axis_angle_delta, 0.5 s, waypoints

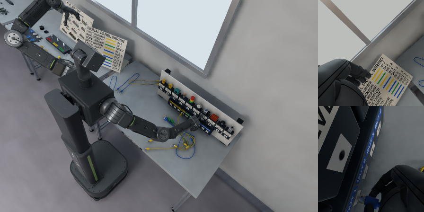R 603 -474 57, 54 59 -61, -3 -71 -71, 2, tips 14 29 90, 15 49 92, 5 38 53, -9 36 47, -18 35 43. L 289 442 588, 0 0 -100, -100 0 0, 81, tips 13 10 103, 18 -89 104, 3 -90 105, -11 -90 102, -24 -88 86. Base. Camera -333 -716 1390, 52 32 -79, 65 -75 13

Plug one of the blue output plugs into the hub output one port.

right position: 1.1 0.2 0.3; rotation: -0.17 -0.96 0.21 0.3; gripper: 0.0; thumb: 0.3 1.5 -0.8; index: 0.3 -1.6 -1.0; ring: 0.0 0.0 0.0; little: 0.0 0.0 0.0
left position: -0.1 0.1 0.0
base: 0.0 0.0 0.0
